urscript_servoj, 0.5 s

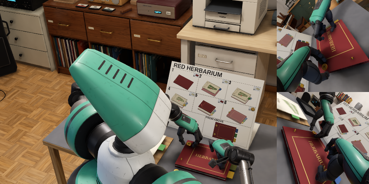R joints 49 21 -56 89 70 -46 -31, 503 100 26, 10 32 -94, 28 90 34, 29, tips 16 16 107, 16 78 108, 6 44 74, -10 40 66, -21 39 60. L joints 59 73 -68 111 83 -44 -14, 475 230 34, 0 1 -100, -67 74 0, 31, tips 15 -24 124, 24 -69 125, 7 -70 125, -10 -40 61, -22 -40 55. Torso joints 237. Base. Camera -330 -687 1131, 44 70 -56, 82 -57 -7
servoj([0.8485, 0.3642, -0.9784, 1.5512, 1.2286, -0.7960, -0.5431]) # right
rq_move(177) # right
set_thumb([0.016, 0.016, 0.107]) # right
set_index([0.016, 0.078, 0.108]) # right
set_middle([0.006, 0.044, 0.074]) # right
set_ring([-0.010, 0.040, 0.066]) # right
set_little([-0.021, 0.039, 0.060]) # right
servoj([1.0380, 1.2658, -1.1884, 1.9427, 1.4406, -0.7719, -0.2465]) # left
rq_move(174) # left
set_thumb([0.015, -0.024, 0.124]) # left
set_index([0.024, -0.069, 0.125]) # left
set_middle([0.007, -0.070, 0.125]) # left
set_ring([-0.010, -0.040, 0.061]) # left
set_little([-0.022, -0.040, 0.055]) # left
set_torso([0.237])
set_base([0.000, 0.000, 0.0000])

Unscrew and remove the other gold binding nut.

servoj([0.8386, 0.3647, -0.9764, 1.5434, 1.2414, -0.7839, -0.5634]) # right
rq_move(176) # right
set_middle([0.006, 0.044, 0.075]) # right
set_little([-0.021, 0.039, 0.059]) # right
servoj([1.1557, 0.9692, -1.1657, 1.4839, 1.9162, -1.3866, -1.4707]) # left
rq_move(175) # left
set_ring([-0.010, -0.039, 0.066]) # left
set_little([-0.022, -0.040, 0.059]) # left
set_base([0.000, 0.000, 0.0001])
